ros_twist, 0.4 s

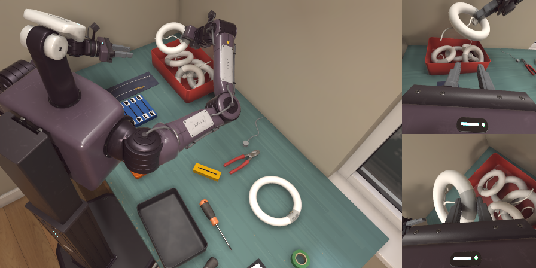R 683 8 276, 33 69 -64, 52 -70 -49, 30. L 510 182 239, 71 -62 -32, -63 -77 12, 34. Base. Camera -274 -534 1134, 54 23 -81, 50 -86 8

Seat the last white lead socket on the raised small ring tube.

right_twist: {linear: {x: 0.104, y: 0.072, z: -0.057}, angular: {x: -0.53, y: -0.43, z: -0.14}}
right_gripper: {position: 0.000}
left_twist: {linear: {x: -0.005, y: 0.013, z: -0.009}, angular: {x: 0.15, y: 0.09, z: 0.08}}
left_gripper: {position: 0.034}
cmd_vel: {linear: {x: 0.000, y: 0.000}, angular: {z: 0.000}}
